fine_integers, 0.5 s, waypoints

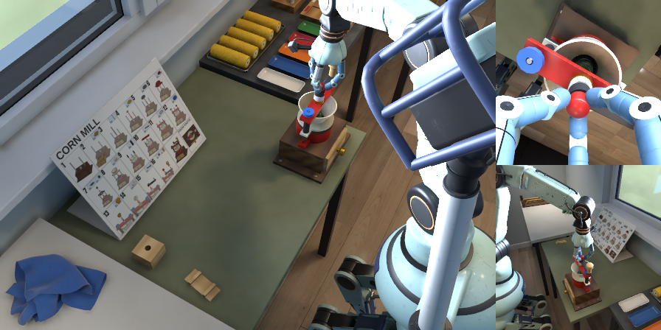R 358 -216 262, 1 10 -99, -1 -99 -10, 17, tips 0 -17 145, 14 8 146, -14 8 146. Base. Camera 20 762 1190, 31 -54 -78, -86 -50 0
35782,-21597,26170,-30382,100,-97,1693,0,-1685,14529,1428,777,14559,-1419,797,14591,0,0,0

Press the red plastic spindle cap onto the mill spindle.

35719,-21510,25433,-30324,94,-154,1818,0,1028,12726,-1777,-1123,11957,1789,-1007,11885,37,-8,4
